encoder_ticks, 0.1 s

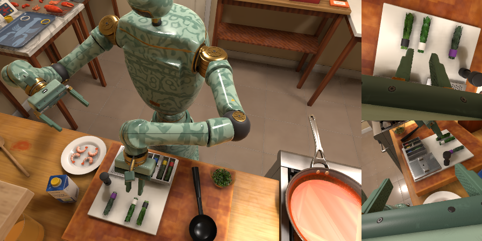R joints 68 29 -29 97 -109 100 -63, 512 -71 1160, 2 89 -46, 100 -3 -1, 110. L joints 100 40 -84 97 -144 107 35, 594 217 1047, 40 9 -91, 22 -97 1, 29. Torso joints 308. Base. Camera 754 462 1740, -54 -28 -79, -47 88 1
2821,2380,1719,3155,807,3185,1332,110,3191,2507,1092,3149,410,3260,2445,29,308,0,0,2048

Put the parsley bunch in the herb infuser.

2821,2380,1719,3154,807,3185,1332,110,3177,2504,1091,3140,406,3245,2448,29,308,0,0,2048
